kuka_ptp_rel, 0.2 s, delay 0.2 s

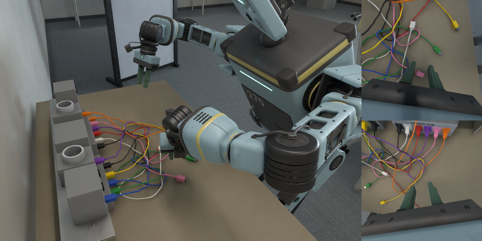R joints 127 80 -83 124 92 -86 25, 448 -364 193, 28 10 -96, 33 -94 0, 32. L joints 124 28 -101 104 108 -59 -40, 453 9 90, -15 -42 -90, -94 33 1, 32. Torso joints 363. Base. Camera 739 675 680, -34 -77 -53, -91 41 0

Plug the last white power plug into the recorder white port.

R: PTP_REL {A1 -0.06, A2 0.19, A3 -0.03, A4 -0.08, A5 0.03, A6 0.12, A7 -0.26}
L: PTP_REL {A1 0.03, A2 -0.21, A3 -0.01, A4 -0.10, A5 -0.02, A6 -0.02, A7 0.13}
SET_base({forward 1.0, left -9.5, turn_left 0.00})
